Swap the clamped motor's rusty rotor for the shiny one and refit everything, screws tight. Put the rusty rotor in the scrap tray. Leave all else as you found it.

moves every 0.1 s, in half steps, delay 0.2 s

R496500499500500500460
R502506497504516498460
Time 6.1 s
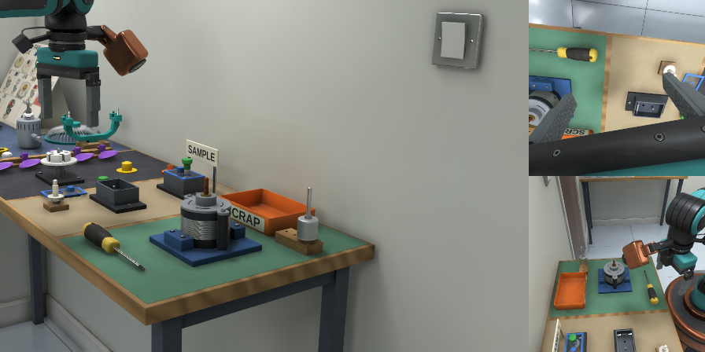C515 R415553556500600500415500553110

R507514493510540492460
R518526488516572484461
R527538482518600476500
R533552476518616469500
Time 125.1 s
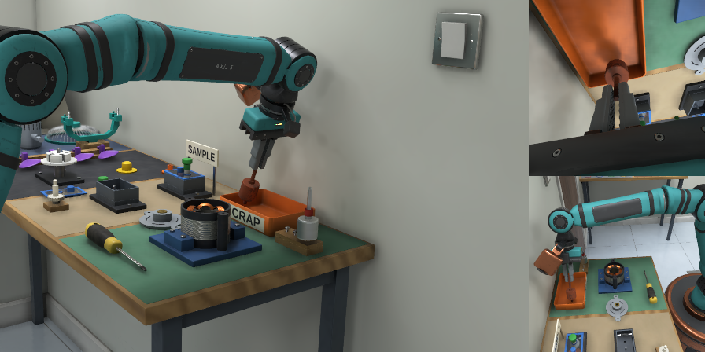C515 R502581587477593530421500439008

hold
R497498498
hold
hold
hold
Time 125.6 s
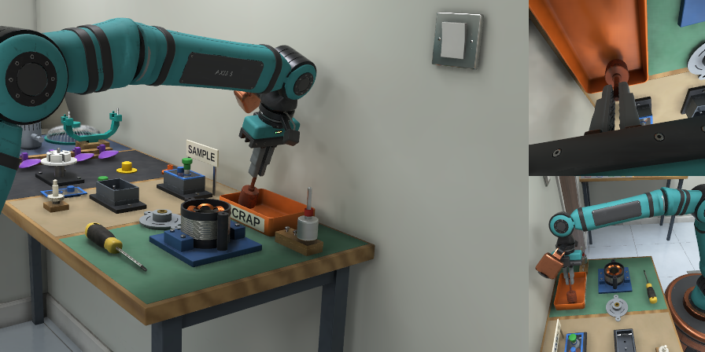C515 R502583587477593530421500439008

R507504490497500498506
R514512478493500496500
R526524465489500491500
R532534456484500487500
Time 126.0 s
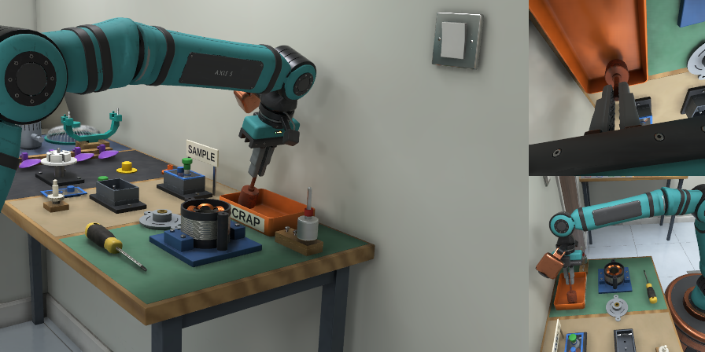C515 R502583586477593529421500439008

R534544453481500485500
R533548455481500485500
R528550458481500485500
R524548463481500485500
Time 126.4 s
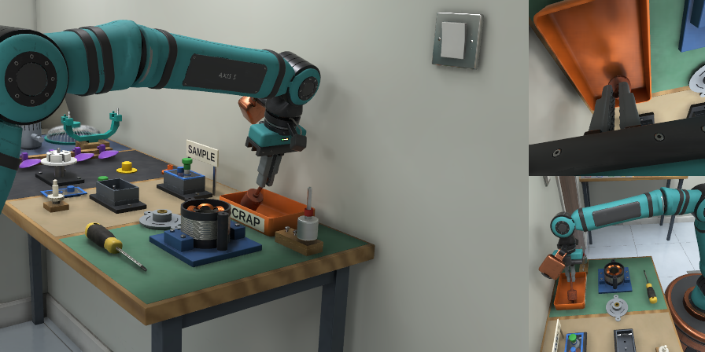C515 R508589579483596522421500439008

R519548472483500486500
R513544477484500487500
R508536484488500489500
R505528489490500493500
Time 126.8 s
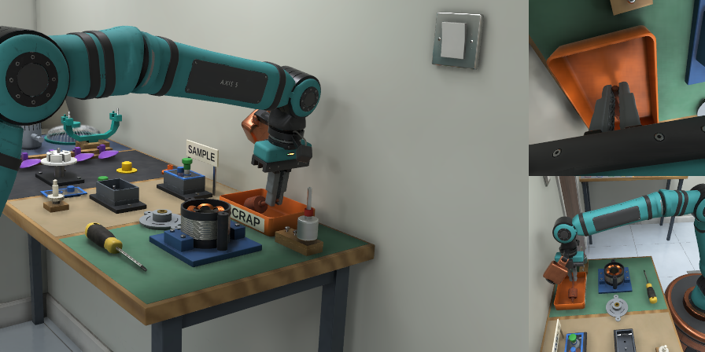C515 R512596574491599512421500439008

R502518494
hold
hold
hold
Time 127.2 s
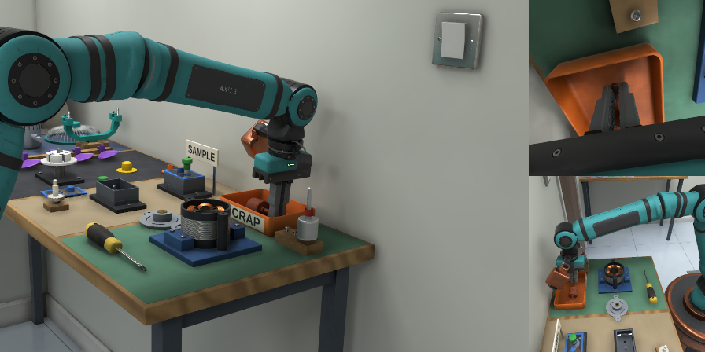C515 R513601572494600507421500439008

R497500501499500497516
hold
hold
R497500498500500500500
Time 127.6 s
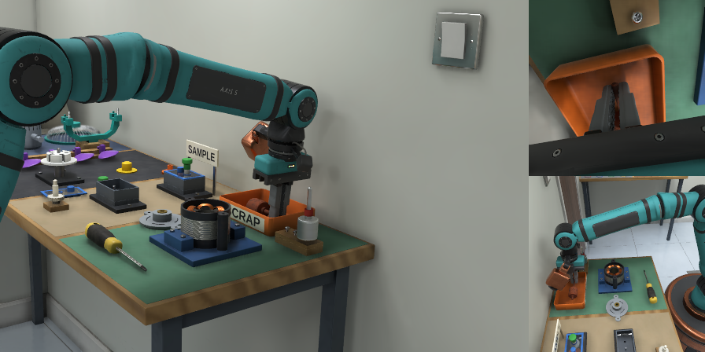C515 R514601572495600507421500439018

R497496498
R497482498
R498462499
R498440499
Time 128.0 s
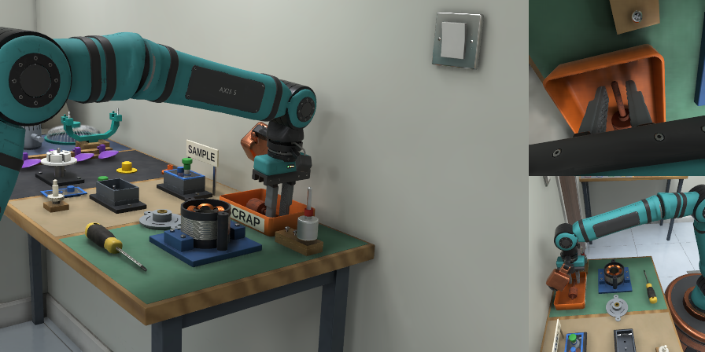C515 R513601572495600507421500439024

R498424496
R505412482498500499500
R513406463
R526404433496500495500
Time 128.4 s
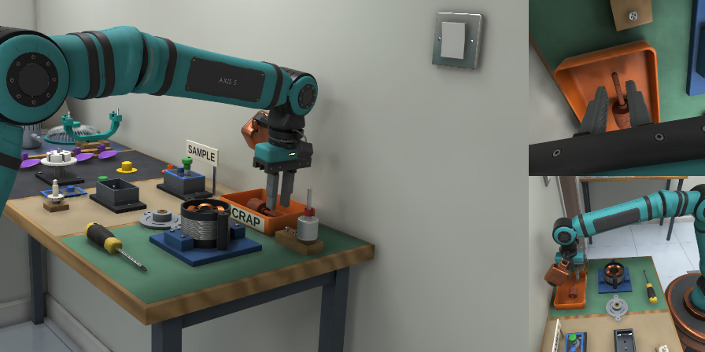C515 R514592572495600507421500439024

R538410407494498494500
R545430386493498493500
R551454377492498494500
R546478389492500494500
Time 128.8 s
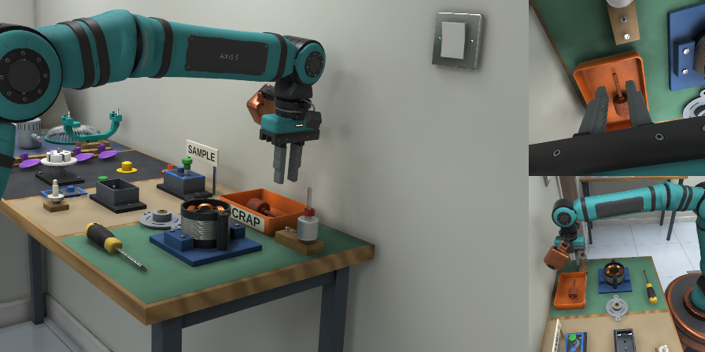C515 R518577561497600505421500439024

R537494409493500496500
R522504442495500497500
hold
hold
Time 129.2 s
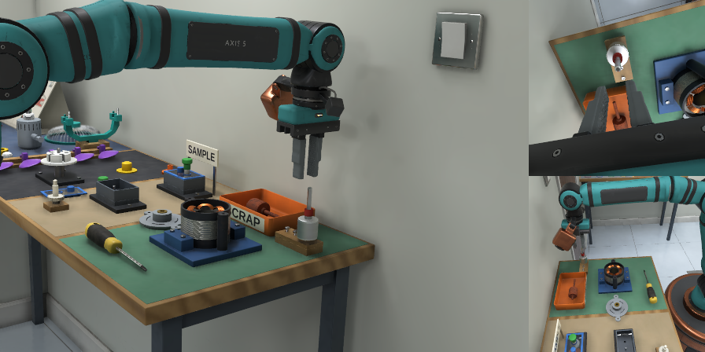C515 R526573543499600501421500438024

hold
hold
R497510501
R497524501
R496534499
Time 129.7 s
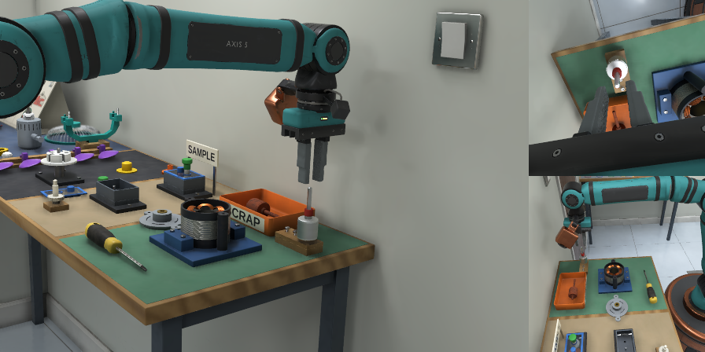C515 R527573541500600500421500438024

R496536499
R496528499
R498520499
R498512499
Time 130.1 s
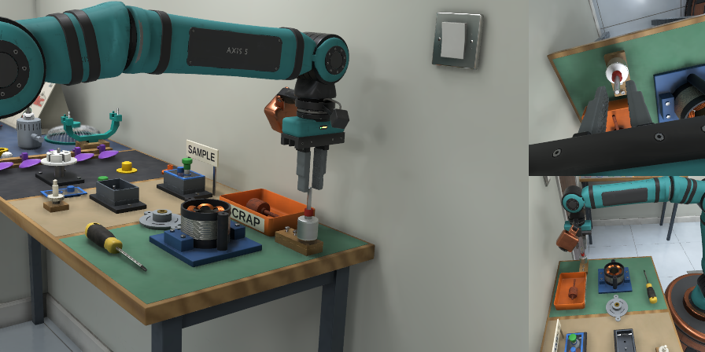C515 R526578541500600500421500438024

hold
hold
hold
R496498499500500500476
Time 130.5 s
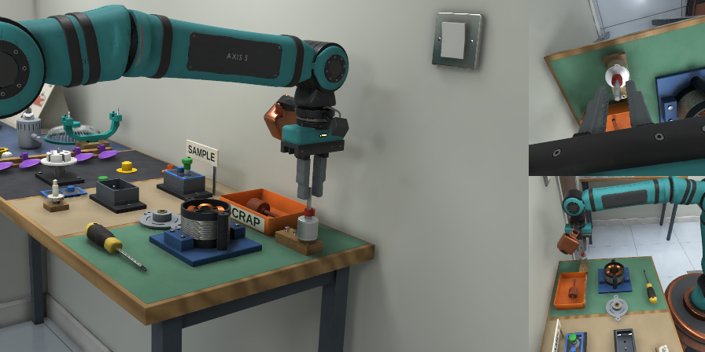C515 R527581541500600500421500438024

hold
hold
hold
R498496499
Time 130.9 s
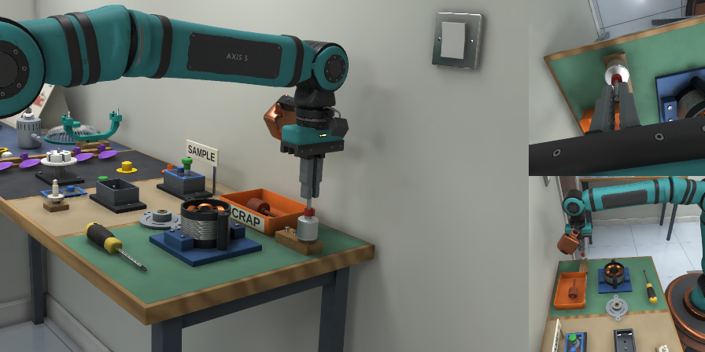C515 R526581541500600500421500438008

R497484501
R497468501
R496444499
R491430499
R475424498
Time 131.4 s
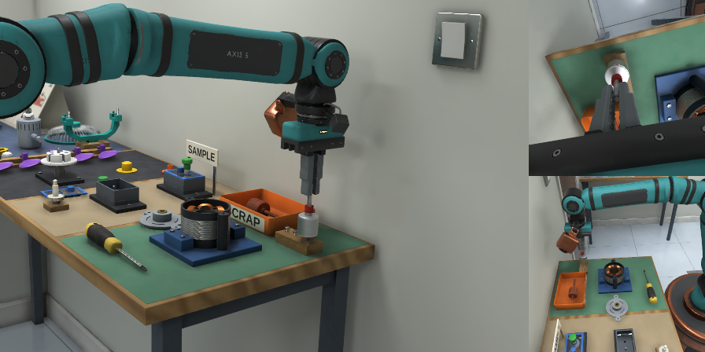C515 R526577541500600500421500438008

R451428498
R413438500
R385450500
R363462500
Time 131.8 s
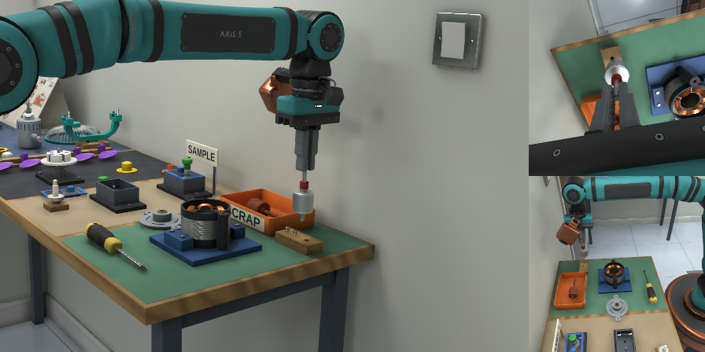C515 R520566541500600500421500438008

R354470499
R354480499
R357484498
R377490500
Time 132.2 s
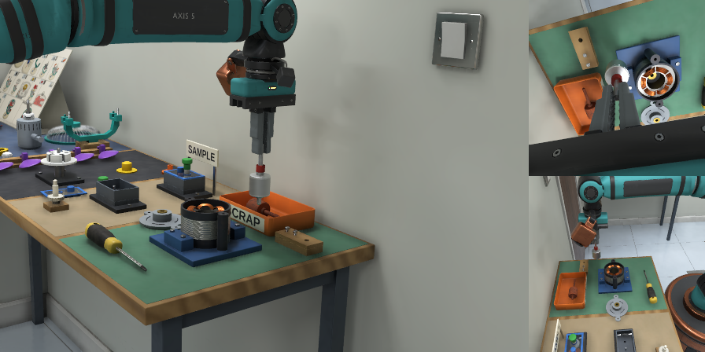C515 R498560541500600500421500438008

R405494499
R442498500500500500500
hold
R490498501
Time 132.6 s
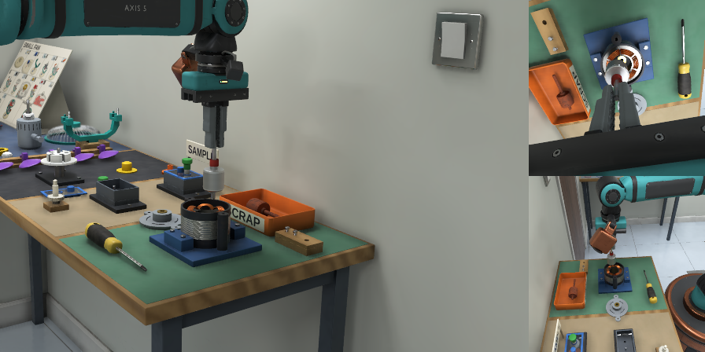C515 R481559541500600500421500438008

hold
hold
R497506498
R497516498
R497532498
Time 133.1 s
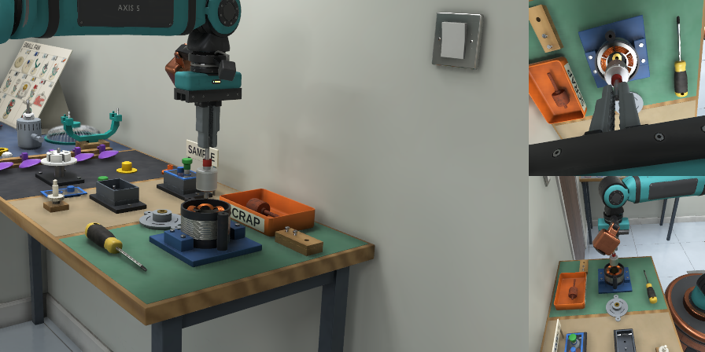C515 R480559541500600500421500438008

R497540501
R497546501
R497546501
R497548498
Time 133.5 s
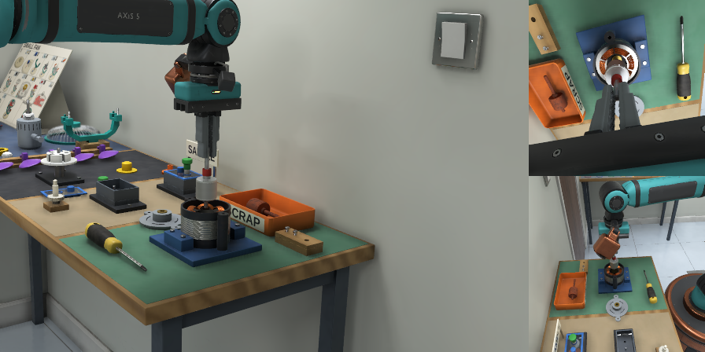C515 R480566541500600500421500438008

R497546498
R497542498
R497536501
R497528501
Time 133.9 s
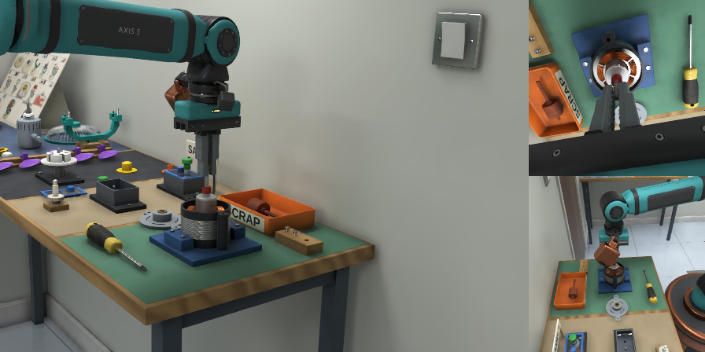C515 R480574541500600500421500438008

R497520501
R497510498
R497506498500500500517
hold
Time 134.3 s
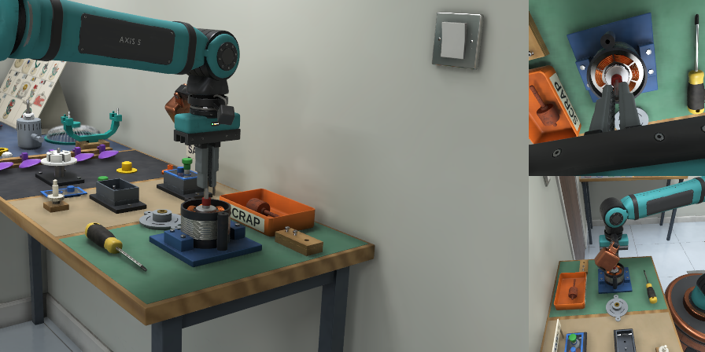C515 R480578541500600500421500438008

R497500501
hold
hold
hold
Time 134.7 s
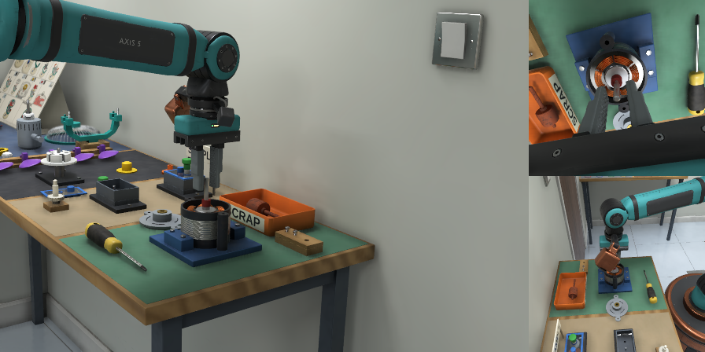C515 R480578541500600500421500438025

R493488503
R488478511500500500530
R467488535
R445512564
R426544590
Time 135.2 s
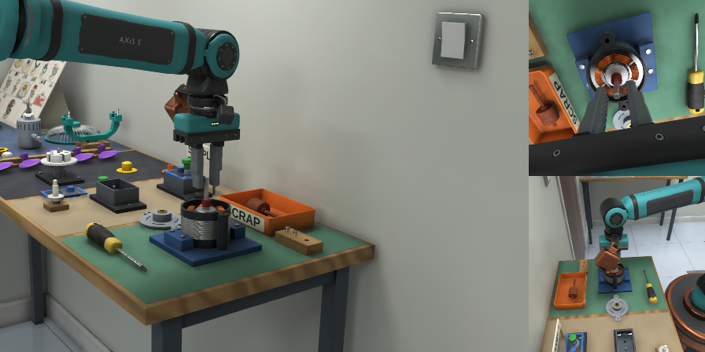C515 R479576542500600500421500438036

R415564602
R413576605
R413582601
R426576585
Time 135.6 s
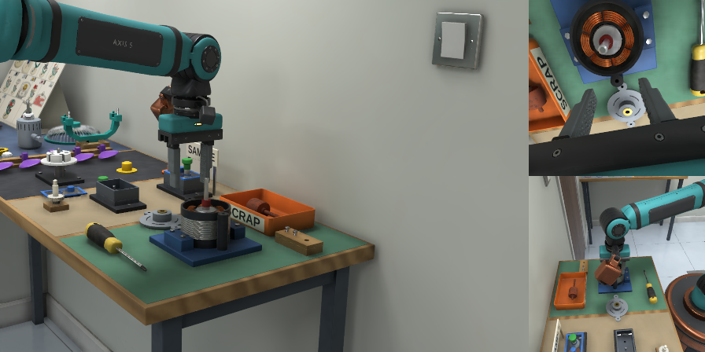C515 R468583557500600499421500438055

R442562565
R464536539
hold
R492504504
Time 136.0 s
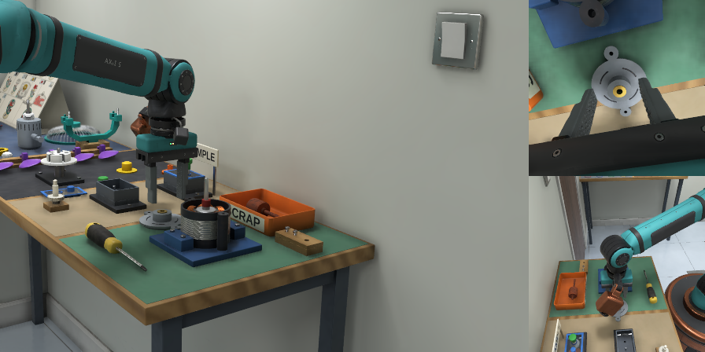C515 R457595570500600499421500438055

hold
hold
hold
R498514499
R498526499
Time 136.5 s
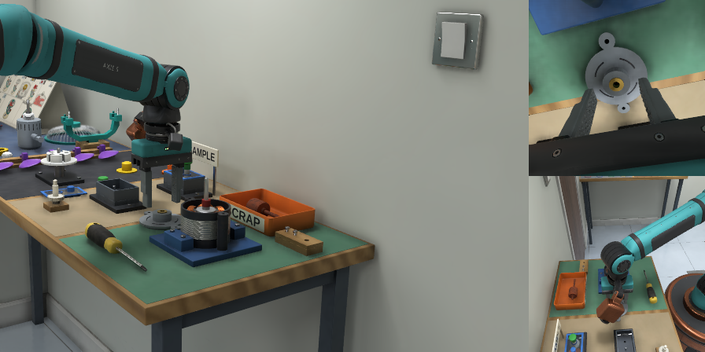C515 R456596572500600500421500438055

R498536499
R498536499
R498528499
R498520499
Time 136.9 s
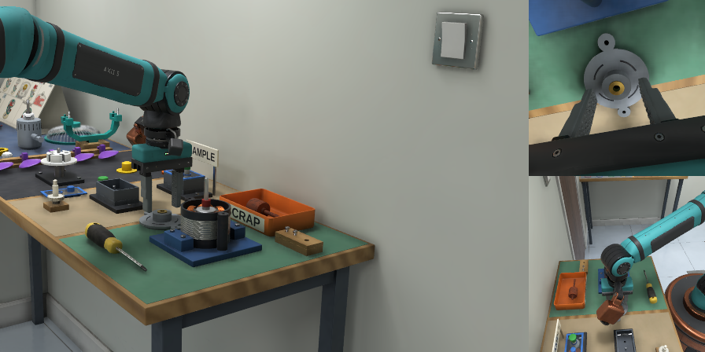C515 R456600572500600500421500438055

hold
hold
hold
hold
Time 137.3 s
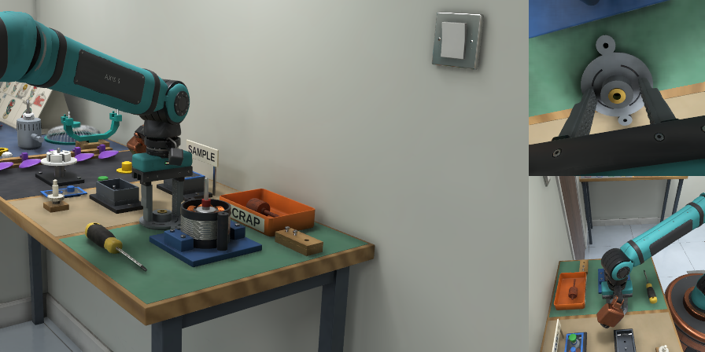C515 R456603572500600500421500438055

R497500501501500498460
R497500501501500498460
R498500499500500500460
R497500498500500500490
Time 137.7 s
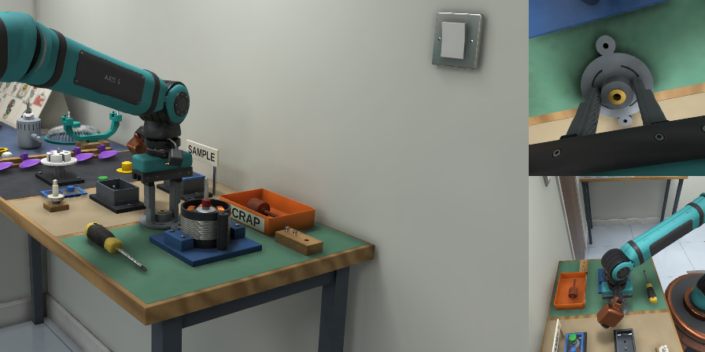C515 R456603572500600500421500438038

R498492499500500500490
R496476499500500500490
R497452501
R497432501
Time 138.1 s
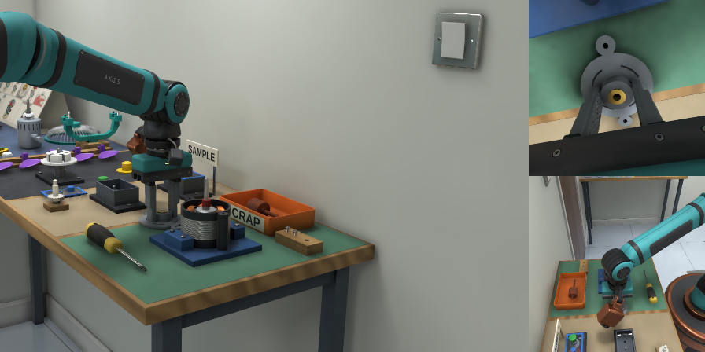C515 R456603572500600500421500438038

R503414492
R513404480
R526392462
R539384445
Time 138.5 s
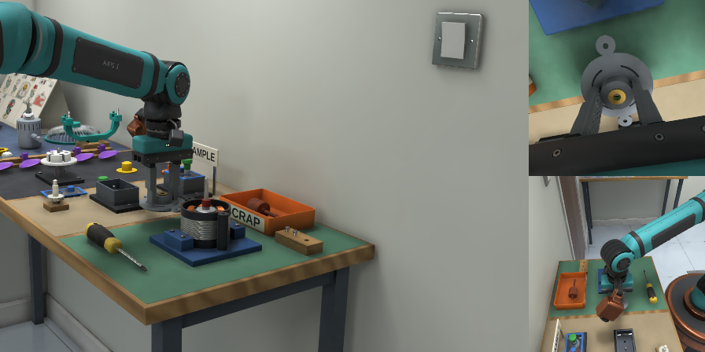C515 R457590571500600500421500438038

R551388431
R561400420
R568426413
R574456403
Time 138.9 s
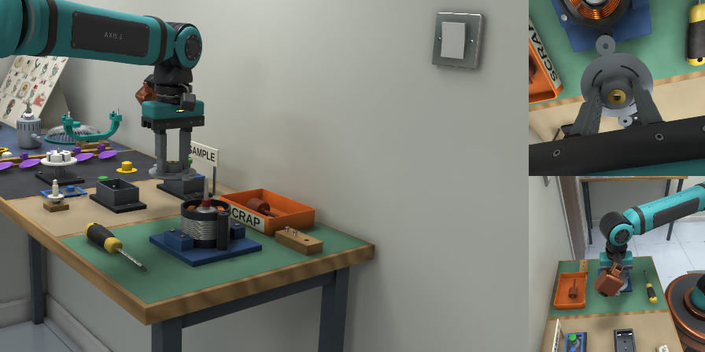C515 R465572561500600500422500438038

R572484406
R563502417
R544508441
R524510468
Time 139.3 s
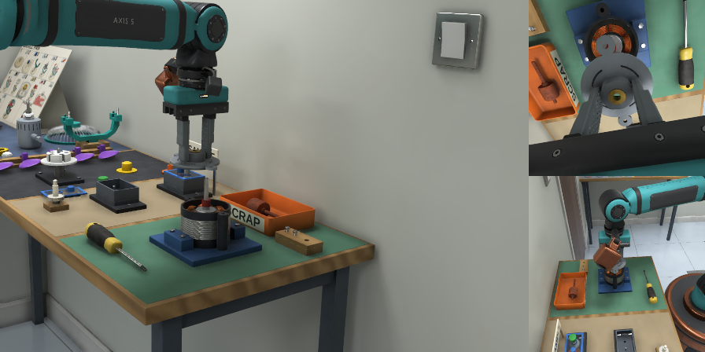C515 R477567545499600500421500438038

hold
hold
hold
R497510498501498498500
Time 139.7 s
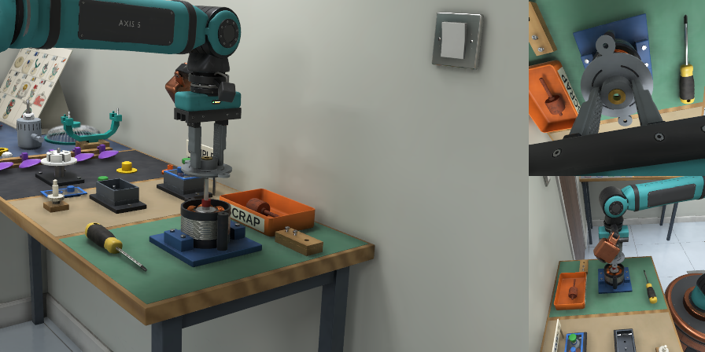C515 R480568541500600500421500438038

R497522498
R497538498
R497548501
R497554501
R497556501
